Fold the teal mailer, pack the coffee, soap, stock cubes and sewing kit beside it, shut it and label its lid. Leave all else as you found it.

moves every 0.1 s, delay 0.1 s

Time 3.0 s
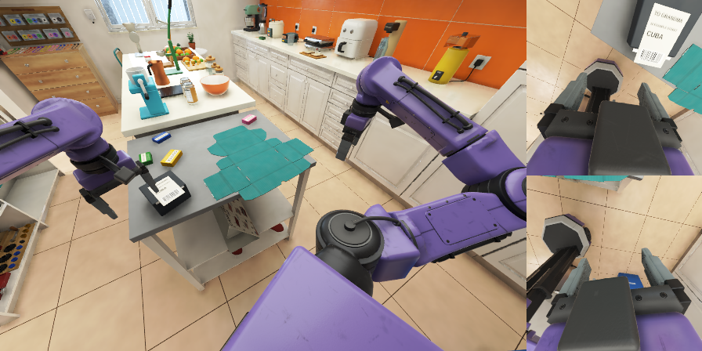C546 R568591363500600500564500577094e605561291 L416595314500600500564500577094e426531231 E450546

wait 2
Re501499500 Le499497500
R500501500e501498500 L500501500e499494501
Re502496499 Le498490501
Re502494499 Le498486502
Re503492498 Le497483502
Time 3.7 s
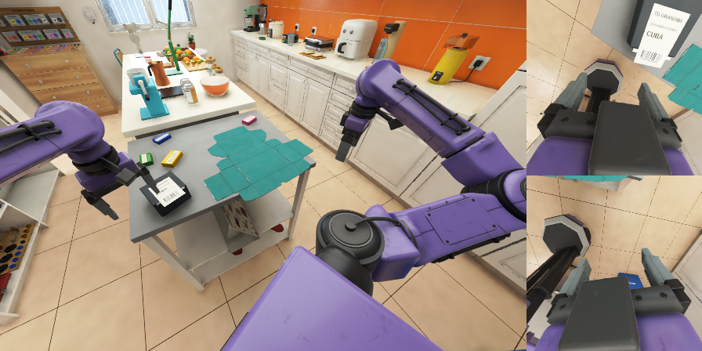C546 R568594363500600500564500577094e605563291 L416597314500600500564500577094e426531231 E450546

Re503491498 Le497481503
Re503490498 Le496480503
Re502489498 Le497479504
Re502488497 Le497479504
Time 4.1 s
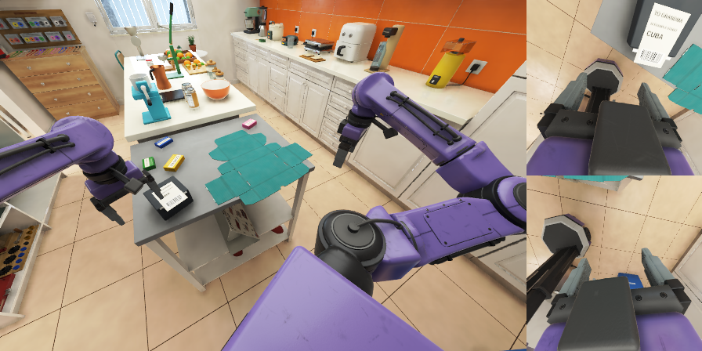C546 R568600363500600500564500577094e606567291 L416604314500600500564500577094e425533232 E450546

Re502488497 Le497479504
Re501488497 Le497481504
R500499499e501489498 Le497483504
Re501490498 L500500499e498485504
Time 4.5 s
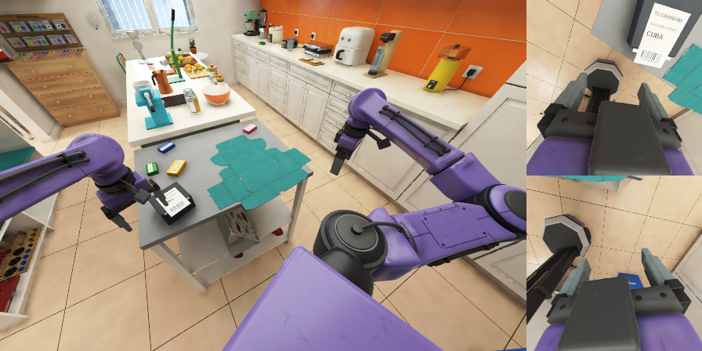C546 R568609363500600500564500577094e606572290 L416612314500600500564500577094e424535233 E450546

Re501492498 L500499499e498488503
R500498500 Le499491502
R500499500
hold
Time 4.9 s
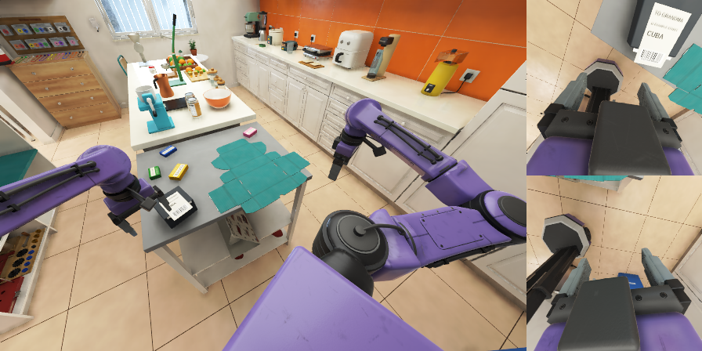C546 R569615363500600500564500577094e607575289 L416618314500600500564500577094e423537234 E450546

hold
hold
R479502495
R459504491
R440507487
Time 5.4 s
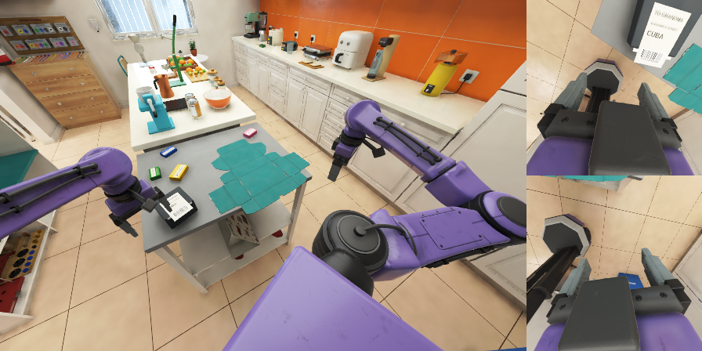C546 R568615363500600500564500577094e607575290 L416619314500600500564500577094e423537234 E450546

R433508485
R430509484
R430509484
R431508484
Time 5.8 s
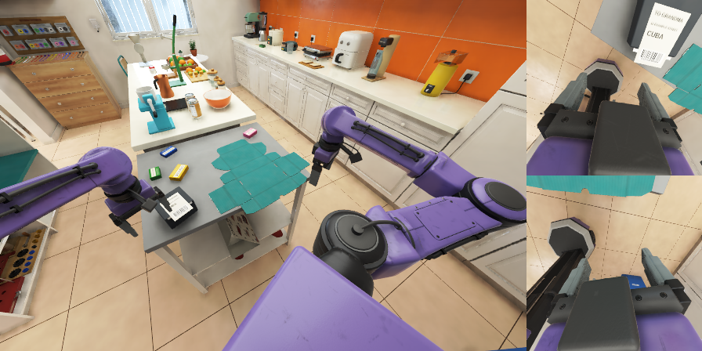C546 R549618359501600500564499577094e605572297 L416619314500600500564500577094e423537235 E450546

R431508484
R430508484
R430509484
R430509484
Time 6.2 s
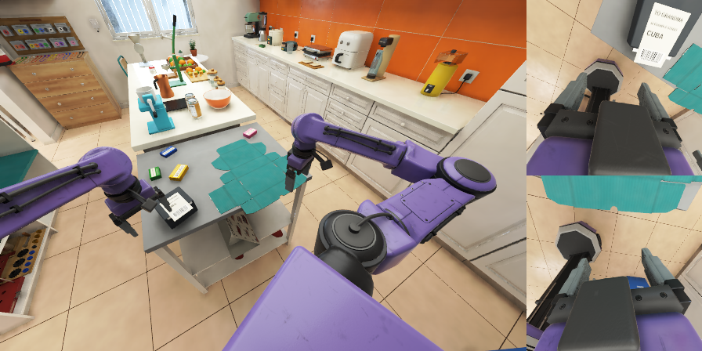C546 R528620354501600500564499577094e599571311 L416619314500600500564500577094e423537234 E450546

R430509484
R430508484
R430508484
R431508485
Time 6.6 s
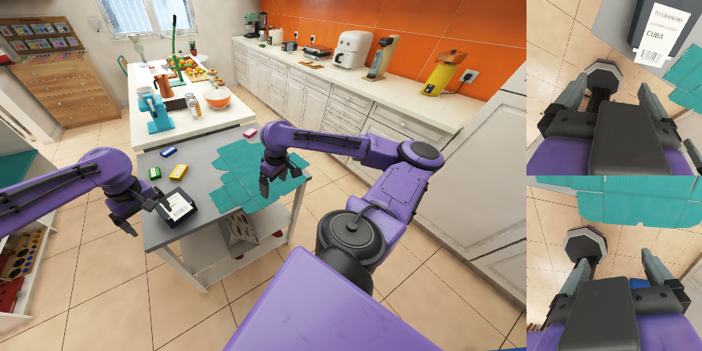C546 R506623349501600500564500577094e587572328 L416619314500600500564500577094e423537234 E450546

R434508485
R451506489
hold
hold
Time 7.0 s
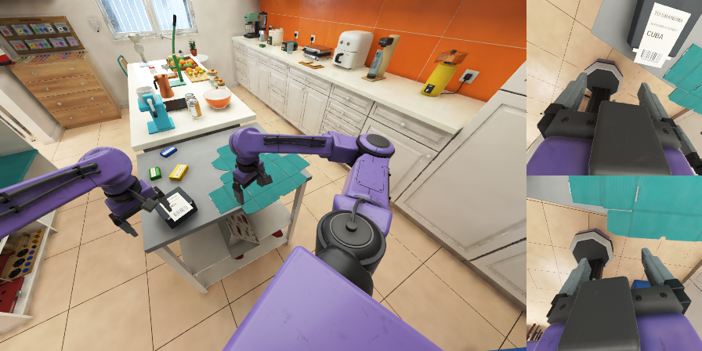C546 R486626344501600500564500577094e570577341 L416619314500600500564500577094e424537234 E450546

hold
hold
hold
R499500500
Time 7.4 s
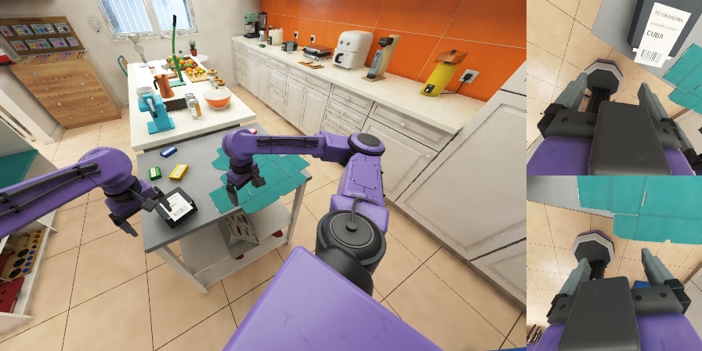C546 R483626344500600500564500577094e567577343 L416619314500600500564500577094e423537235 E450546

B498500494
B495500484
B492500470
R503499500 L503498500 B488500458
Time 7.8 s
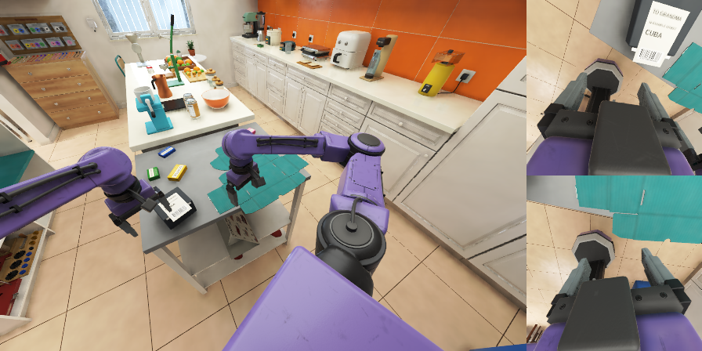C546 R484626344500600500564500577094e568577342 L417619314500600500564500577094e424537234 E450546

R503499500 L503499501 B485501446
B482501437
R502499499 B480501429
L501499500 B478502424
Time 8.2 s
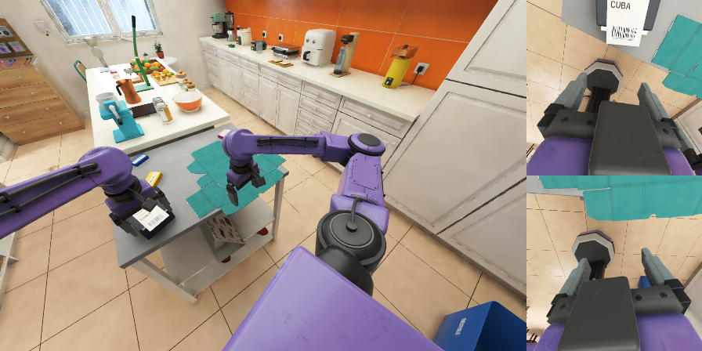C546 R484626344500600500564500577094e571577340 L417619314500600500564500577094e425537236 E450546

B477502419
R502500499 B476502417
B476502417
B476502417
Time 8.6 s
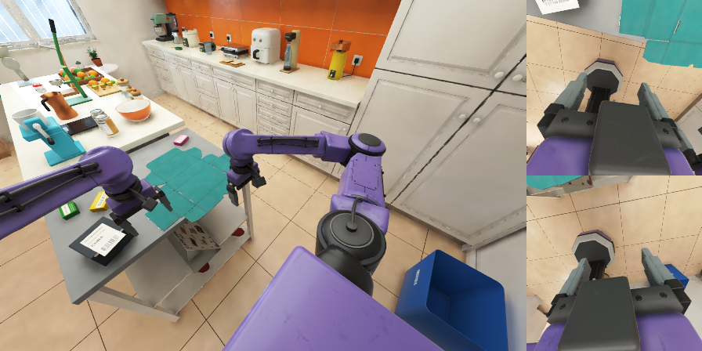C546 R484626344500600500564500577094e572577339 L417619314500600500564500577094e425537236 E450546

R500499499 B477502420
B479502426
B481502433
R498500500 B483501442
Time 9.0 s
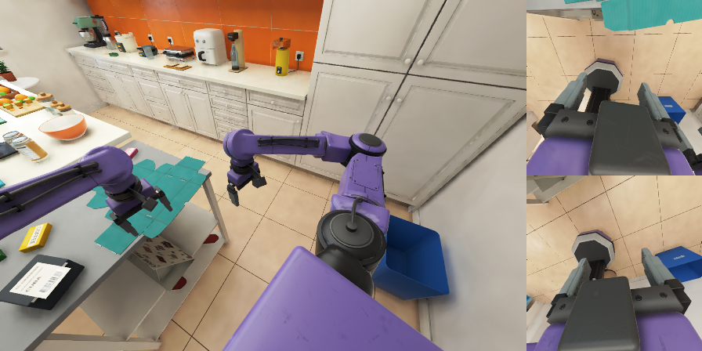C546 R484626344500600500564500577094e567577342 L416619314500600500564500577094e423537235 E450546

B486501453
B490501463
R498500499 L498501499 B493501474
B496501486
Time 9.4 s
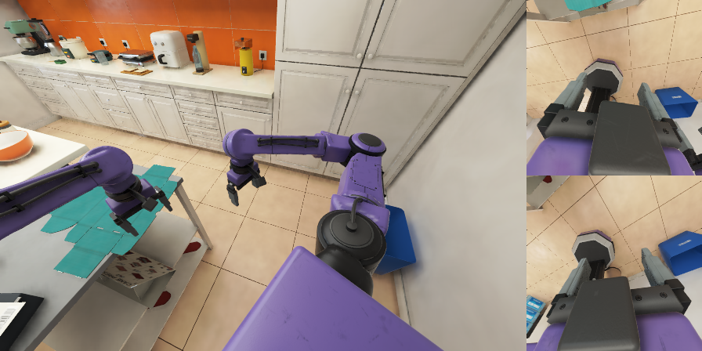C546 R483626344500600500564500577094e567577342 L416619314500600500564500577094e423537235 E450546

R497500500 L497501499 B502501496
B512501501
R497500500 B524501501
B535500500
